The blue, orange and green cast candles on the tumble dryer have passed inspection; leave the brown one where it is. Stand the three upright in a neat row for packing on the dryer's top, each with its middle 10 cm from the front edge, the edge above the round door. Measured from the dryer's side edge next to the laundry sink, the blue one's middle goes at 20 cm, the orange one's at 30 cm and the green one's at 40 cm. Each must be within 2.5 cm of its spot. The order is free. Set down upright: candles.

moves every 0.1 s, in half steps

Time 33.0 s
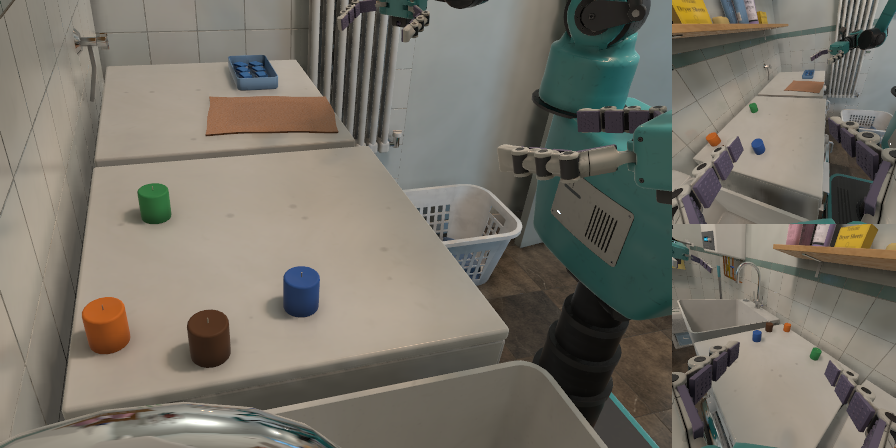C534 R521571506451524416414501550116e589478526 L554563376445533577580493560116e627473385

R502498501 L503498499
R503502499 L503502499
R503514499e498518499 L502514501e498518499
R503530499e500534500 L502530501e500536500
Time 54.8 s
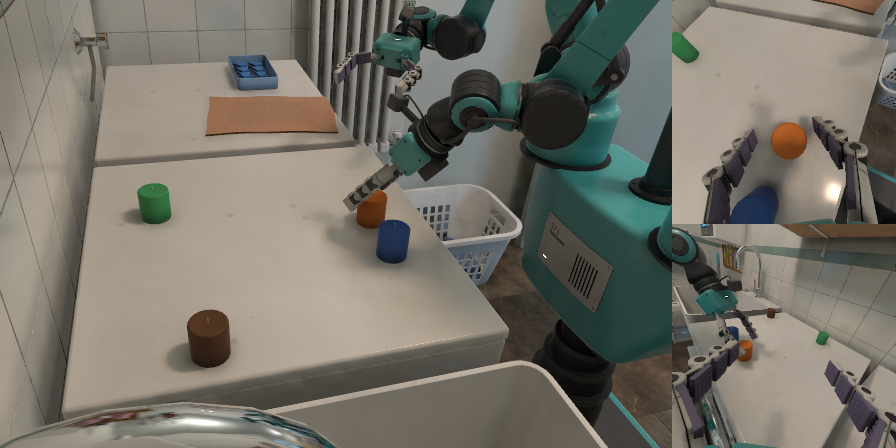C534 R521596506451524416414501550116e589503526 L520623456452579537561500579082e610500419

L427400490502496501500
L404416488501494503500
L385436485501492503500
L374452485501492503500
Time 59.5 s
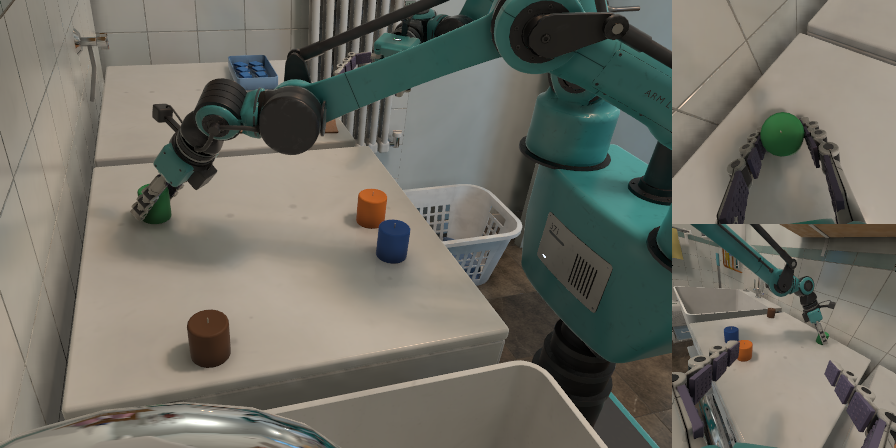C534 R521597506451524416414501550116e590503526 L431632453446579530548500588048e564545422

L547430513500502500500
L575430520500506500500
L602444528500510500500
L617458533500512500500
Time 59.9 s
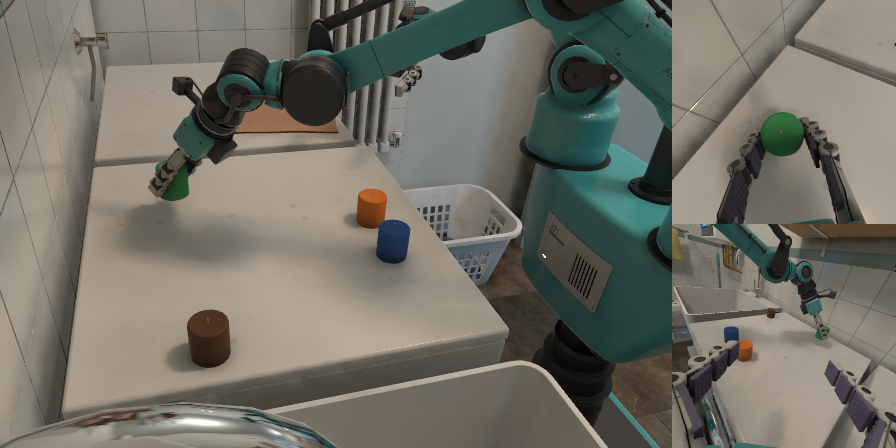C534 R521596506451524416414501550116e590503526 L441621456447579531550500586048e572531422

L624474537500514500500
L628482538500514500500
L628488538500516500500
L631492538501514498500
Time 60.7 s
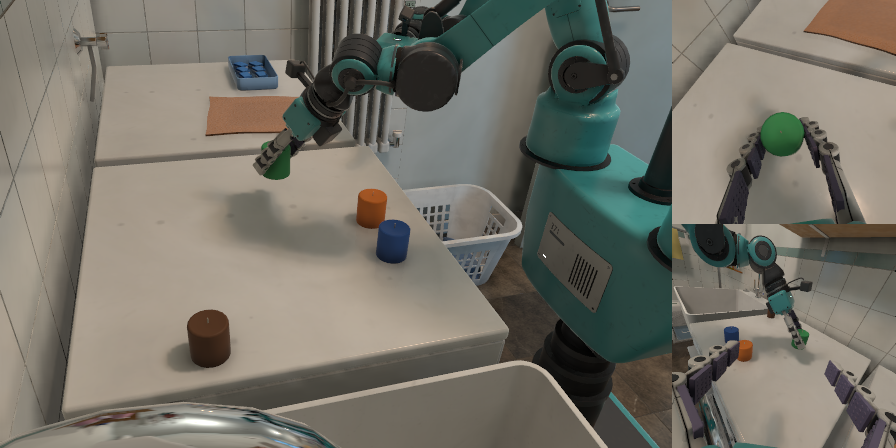C534 R521596506451524416414501550116e589503526 L481618469452579539563501578048e594509425

L629508537501514498500
L629512537500514500500
L621520535500514500500
L611526533
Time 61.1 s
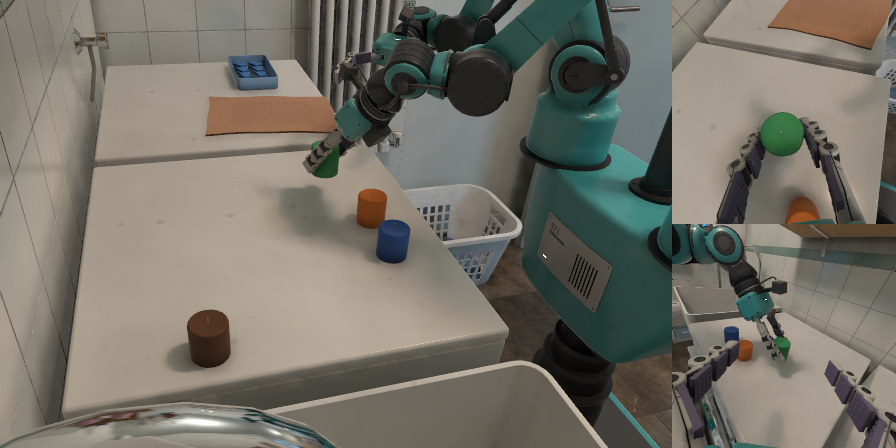C534 R521596506451524416414501550116e589503526 L505620476455578543570501572048e603504426

L584536524501508498500
L555540515
L528532507
L513516502
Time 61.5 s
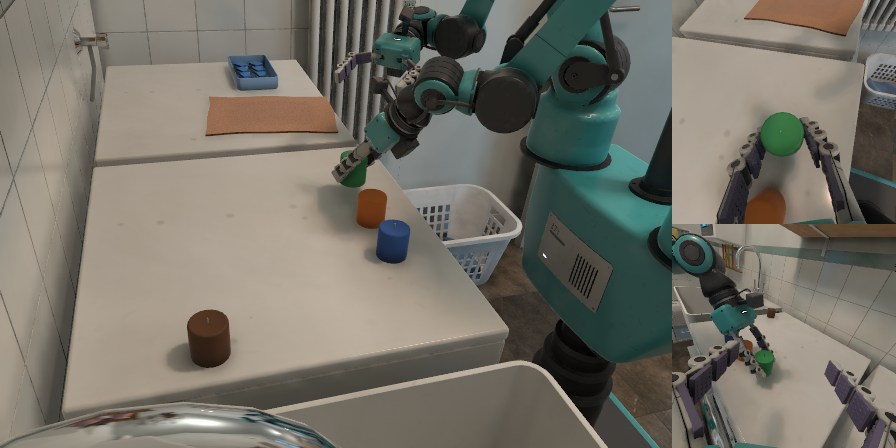C534 R521596507451524416414501550116e589503526 L516627480457578545572500570048e603505428

hold
hold
hold
hold
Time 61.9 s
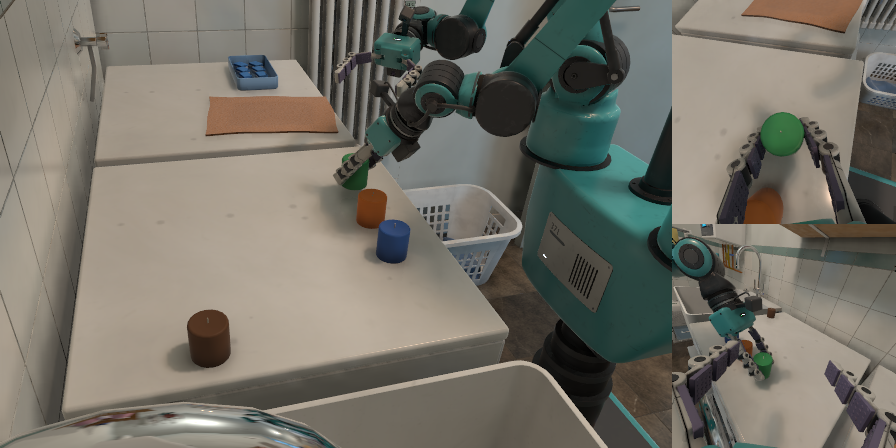C534 R521596506451524416414501550116e589503526 L516628480457579545572500569048e602505428

L503510499
L503522499498498499500
L503528499
L503522499
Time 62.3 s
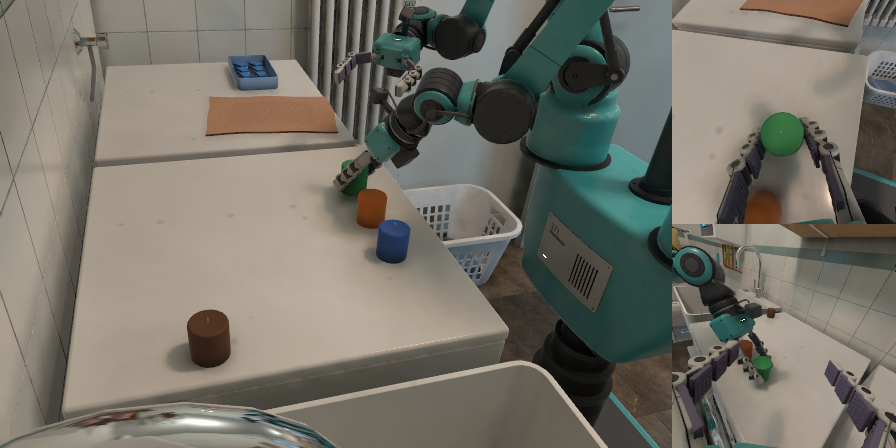C534 R521597507451524416414501550116e589503526 L516632480457579544571500570048e600507430

L503510499
L503502499
hold
hold
L501498498500500500534
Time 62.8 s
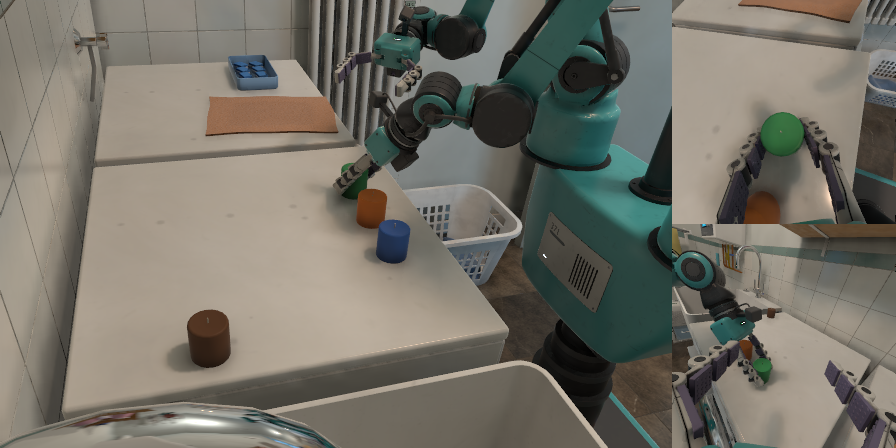C534 R521596506451524416414501550116e589503526 L516633480457579543571500570048e598507430

hold
hold
L503496499
hold
hold
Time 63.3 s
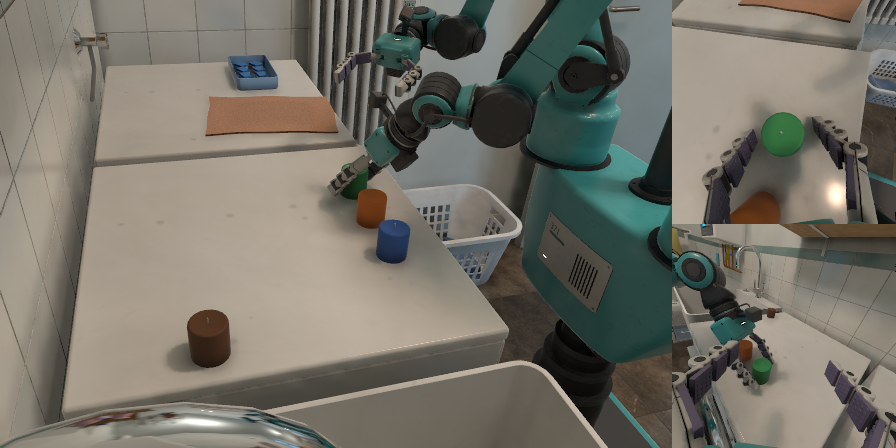C534 R521596506451524416414501550116e589503526 L516633480457579543571500570082e598508430

L504482497
L507456494
L513424486502500501534
L525400474
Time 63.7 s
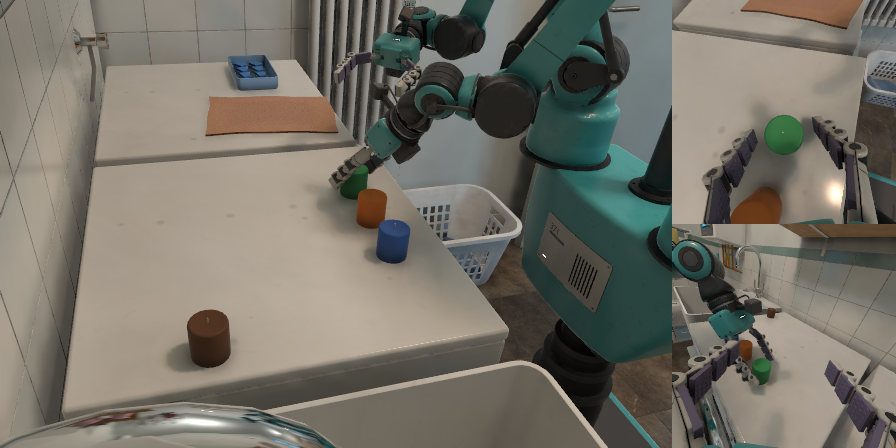C534 R521597507451524416414501550116e589503526 L517627479457579543571500570083e603504428

L537390464
L546394455
L546408453499500502500
L542428458
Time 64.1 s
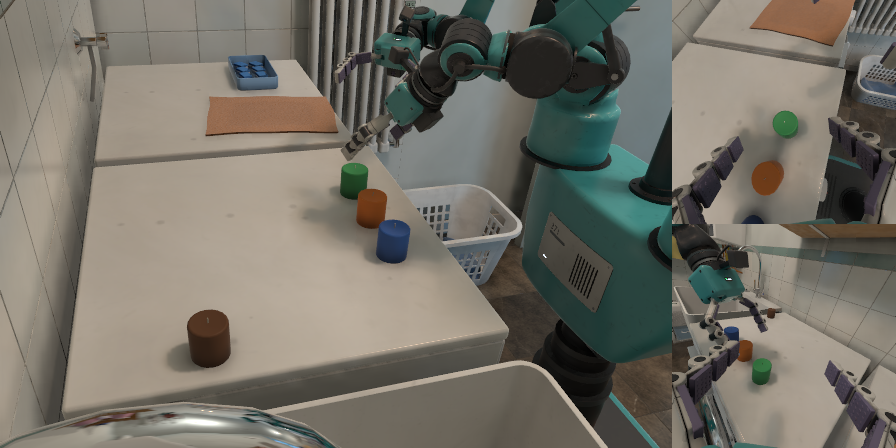C534 R521596506451524416414501550116e589503526 L522612474458579544571500570116e622495420

L531450468
L518472482
hold
hold
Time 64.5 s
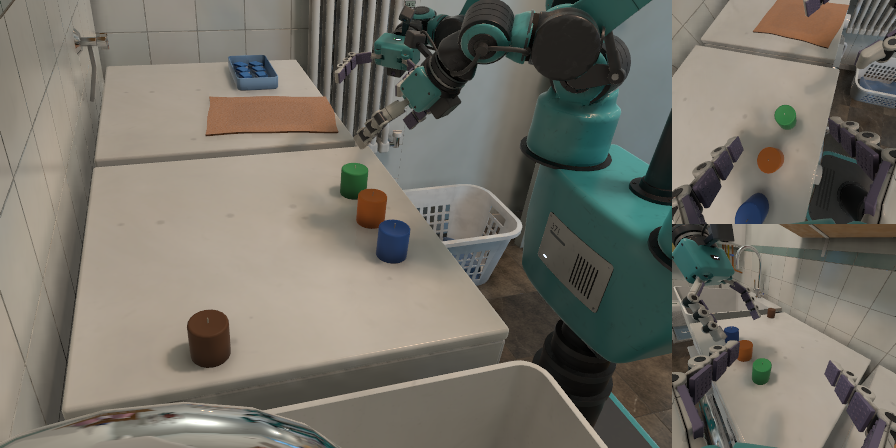C534 R521596506451524416414501550116e589503526 L527604469457579543571500570116e631493416

hold
hold
hold
hold
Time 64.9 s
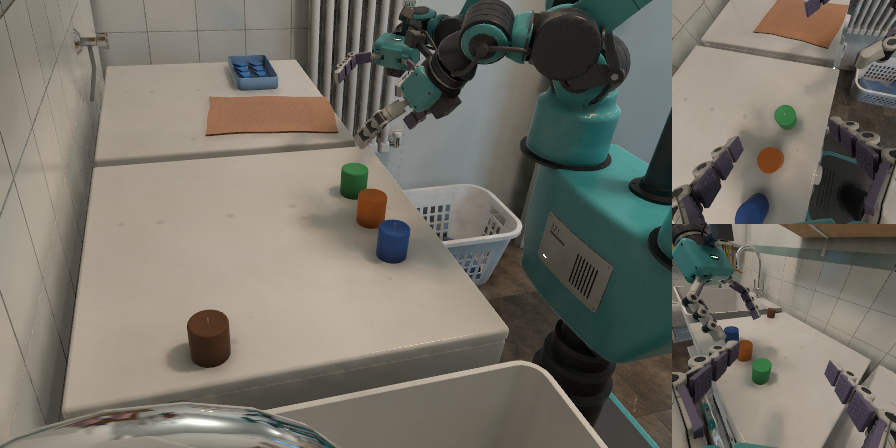C534 R521596506451524416414501550116e589503526 L527604469457579543571501570116e631493416

hold
hold
hold
hold
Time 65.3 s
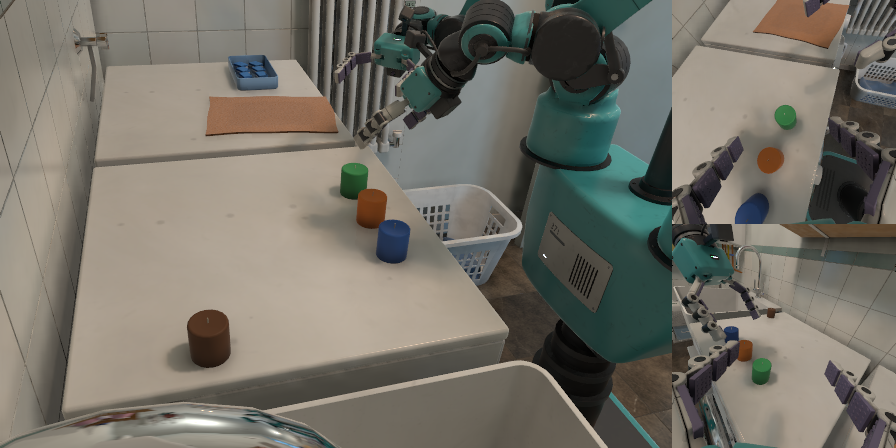C534 R521596507451524416414501550116e589503526 L527604469457579543571501570116e631493416

done
